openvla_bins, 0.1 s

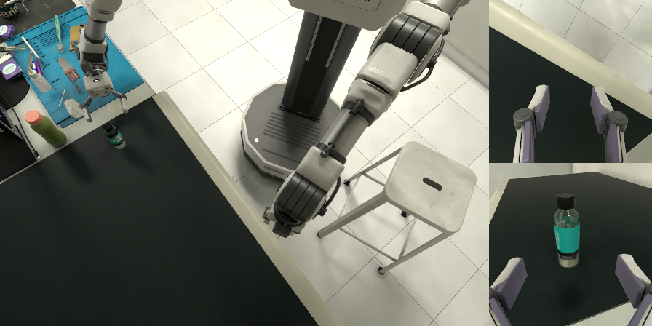R -415 -141 961, 33 93 -19, -94 29 -18, 96. L 83 140 732, -5 38 92, 91 40 -12, 48. Camera 904, 4 -40 -92

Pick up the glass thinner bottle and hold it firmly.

128 128 128 128 128 128 255 128 127 128 128 128 128 128
